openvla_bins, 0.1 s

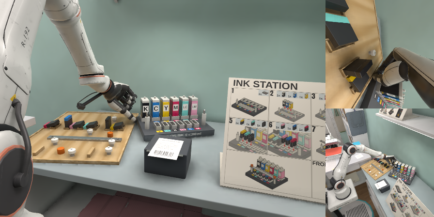R -132 39 961, 64 69 35, -23 -27 94, 0, tips 27 54 177, 26 69 177, 9 62 101, -14 58 90, -30 56 82. Base. Camera 347, 2 -96 -28

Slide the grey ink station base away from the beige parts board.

131 127 130 128 131 129 0 128 128 128 128 128 128 128 128 127 128 128 127 128 128 128 128 128 128
